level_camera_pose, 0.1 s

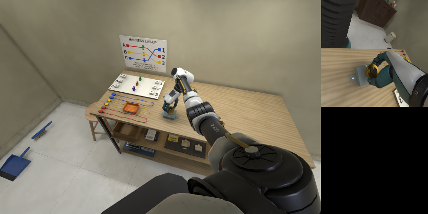R 67 640 546, 0 100 0, -84 0 -54, 41, tips 15 18 124, 24 74 126, 6 74 126, -10 43 56, -22 41 51. Base. Head -31 48. Camera 713, 0 75 66, 100 0 0
R517660386500600500416500446041t500500500i500500500m500500500r500500500l500500500 B500500500 E500500

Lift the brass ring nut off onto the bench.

R517657386500600499414499449025t502521495i499489498m500489496l501499501
